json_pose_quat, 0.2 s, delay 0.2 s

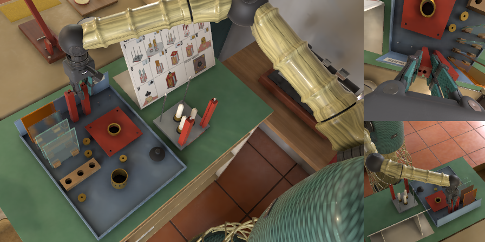R 887 -8 152, 0 0 -100, 18 98 0, 22. Base. Camera 356 394 1056, 19 -50 -85, -79 -59 17
{"arm": {"position": [0.887, -0.008, 0.152], "rotation": [0.000, 0.091, 0.996, 0.000], "gripper": 0.022}, "base": [0.000, 0.000, 0.000]}

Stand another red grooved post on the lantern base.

{"arm": {"position": [0.887, -0.008, 0.168], "gripper": 0.013}}
